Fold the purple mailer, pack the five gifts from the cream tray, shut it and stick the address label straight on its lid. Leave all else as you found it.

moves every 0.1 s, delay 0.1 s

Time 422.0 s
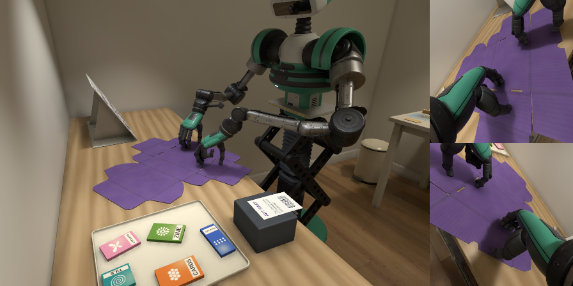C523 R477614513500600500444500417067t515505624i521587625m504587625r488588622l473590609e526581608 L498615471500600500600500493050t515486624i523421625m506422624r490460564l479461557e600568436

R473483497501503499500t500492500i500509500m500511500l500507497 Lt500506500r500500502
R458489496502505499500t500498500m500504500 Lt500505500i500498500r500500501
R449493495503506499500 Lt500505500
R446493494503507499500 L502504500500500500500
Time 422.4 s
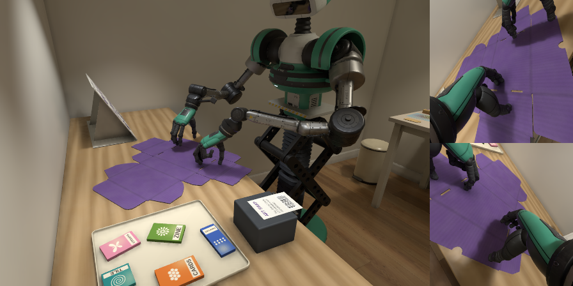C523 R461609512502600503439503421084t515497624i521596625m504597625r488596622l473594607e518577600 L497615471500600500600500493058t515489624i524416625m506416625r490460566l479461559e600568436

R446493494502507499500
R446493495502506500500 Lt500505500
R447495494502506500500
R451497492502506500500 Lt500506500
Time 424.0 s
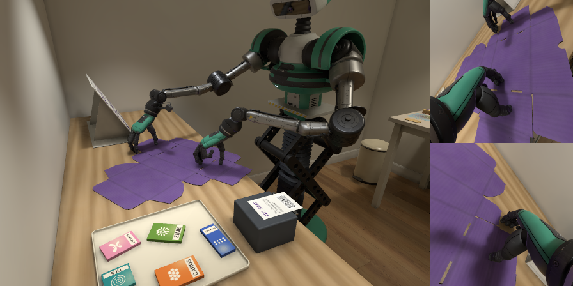C523 R426615504505600507429508430084t515497624i521596625m504596625r488596622l473594607e505560572 L497614471500600500600500493060t515491625i523416625m506416625r490460566l479461559e599568436

R507502509m500500501
R509502514500502499500 L502504500500502500500
R510502516500503499500 L502504500500504500500
R510502518501504499500m500497501 L502504499500506500500t499504499
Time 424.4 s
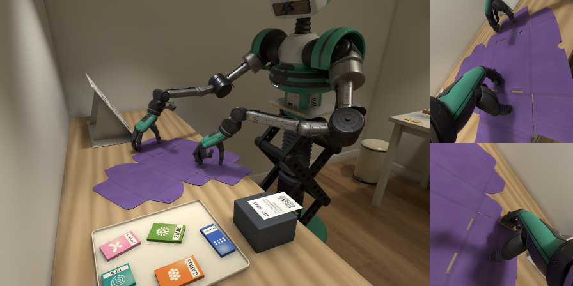C523 R430614510504600506427507432085t515497624i521597625m504598625r488596622l473594607e507565579 L497615471500600500599500489062t515493625i523416625m506416625r490460566l479461559e599567436

R511503519501504499500m500496500 L502504498499507501500
R512503520501505499500 L501504498499508501500
R513503521501506498500i500499500 L500503499500508500500t499499500
R513503521501506498500m500496501 L500503499500508500500t499497500
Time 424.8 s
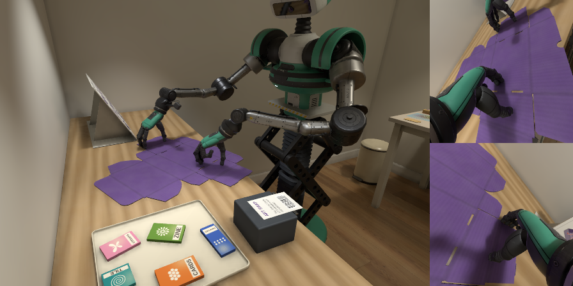C523 R434614517505600505423507437084t515497624i521596625m504597625r488596622l473594607e510571589 L497615471500600500598500479065t515496624i524416625m506416625r490460566l479461559e599566434

R514503521501506498500e507507524 L500503499500509500500t499496500
R515503521501506498500i500499500 L500503499500509500500t499495500
R516504521501506498500 L500503499500509500500t500495500
R516504520501506498500 L500503499500509500500t500495500
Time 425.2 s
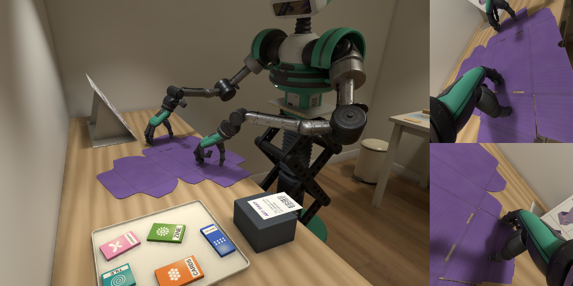C523 R440614525505600505418507443084t515497624i521595625m505596625r488596622l473594607e514574599 L497615471500600500594500467063t515494624i524416625m506416625r490460566l479461559e599564433

R516504519501506498500i500501500m499496500 L500504499500508500500t500495500
R516504518501505498500 L500504499500508500500
R516504517501505498500 L500504499500508500500t500496500
R515503515501505497500 L500504499500507500500
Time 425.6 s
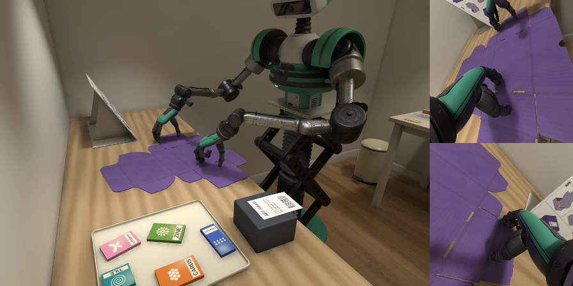C523 R447614532505600504414507450084t515497624i521596625m504596625r488596622l473594607e519576607 L497615471500600500590500456060t515491624i524416625m506416625r490460566l479461559e598563433

R515503513501505497500 L500504499499507500500t500496501
R515503512501505498500m499497501 L500504499499507500500t500497501
R514503512501504498500 L500504499500506500500
R508504508
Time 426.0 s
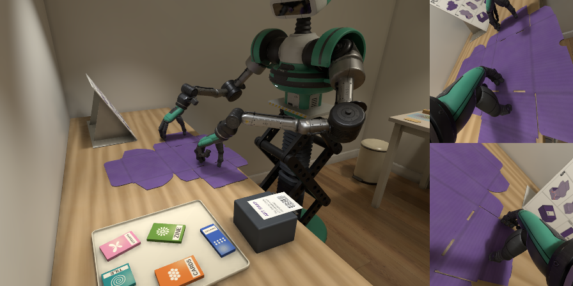C523 R453614537507600503411507455084t515497624i521596625m504596625r488596622l473594607e524577613 L497614471500600500585500447059t515490625i524416625m506416625r490460566l479461559e597563433

R503504504
R501504502501501498500 Lt499499500
Rm500497500
hold
R500502501t500497500i500503500m499499501r500503500l499505498 L500503499t499497500i500503500m500502500
R499495500501499499500t500492499i500505500m499506501r500508500l499509496 L497496496501499500500t500492499i500504500m500503500
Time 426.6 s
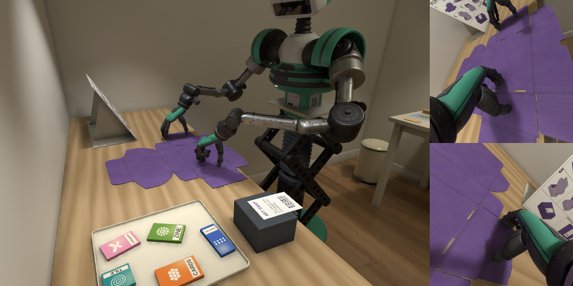C523 R454614538507600503411508456085t515497624i521597625m504597625r488597622l473594607e524577614 L497614471500600500585500447059t516490625i524416625m506416625r490460566l479461559e596563433

R499488498501498501500t500491499i500507500m499509501r500510500l499509495 L494489490503497499500t501476496i499512499m500511498r500499498l500499498
R502487495501495504500i500507499m500509500 L492487482507492498500t503463490i499519497m500519496r500500497l501500497
R507491493502492506500i500504499 L492490474510487496500t499506501i500499500m500499501r500500501l500500501
R509494493502490507500m501501499 L491493471511485495500i501492501r500500502l500500502
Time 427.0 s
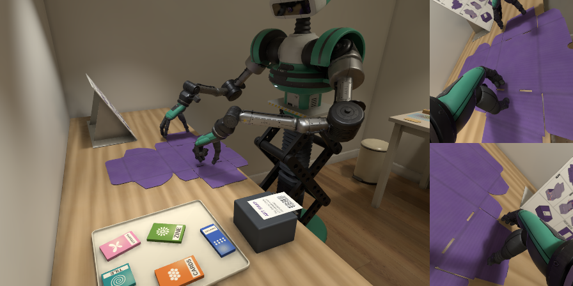C523 R454610537503600505413505451096t515488623i521606624m503606626r487607622l472601604e523577614 L495611465503600507589501454016t517462619i523431624m506430622r490460564l479461557e596561432

R508495494501491507500 L491495474509486496500r500500502l500500502
R504497497 L495497486
L499499496501498500500
R500500500500500500500
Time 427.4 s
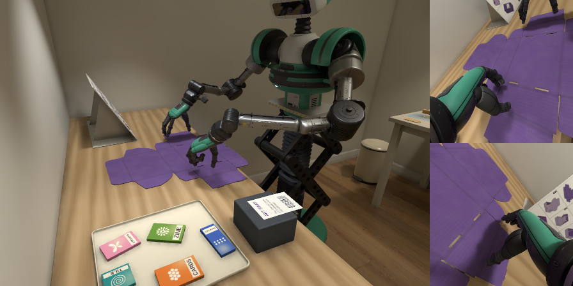C523 R456609535494600507418499443096t515488623i521604625m504606625r487607622l473601604e524576616 L492609457505598518595501468051t515486625i524420625m506420625r490460566l478461560e595561432

L500500500500500500500
hold
hold
hold
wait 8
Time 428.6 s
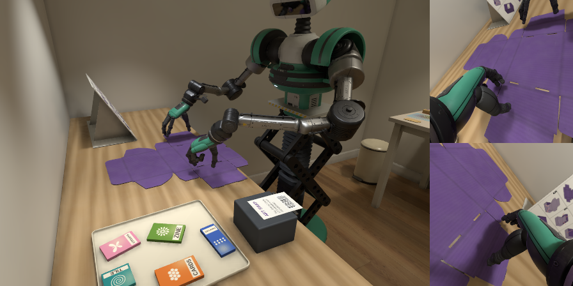C523 R456609534494600507418499443096t515488623i521604625m504606625r487607622l473601604e524576616 L492609457505598518595501468051t515486625i524420625m506419625r490460566l478461560e595561432

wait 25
R506498498501495504500 L497498489505493498500
R511496495502491507500 L493496477509487496500
R513496494502489509500 L492495473511485495500
R513496494502489509500 L492495473511485495500
